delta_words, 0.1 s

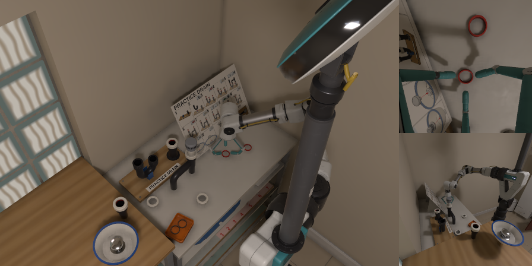R 132 1516 1123, 0 100 0, 3 0 -100, 49, tips 0 -31 169, 27 15 169, -27 16 168. Base. Camera 1522, 0 77 64, 100 0 0

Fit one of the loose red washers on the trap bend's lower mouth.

R left 3 down 19 near 1 open 1t500500500i500500500m500500500 B500500500
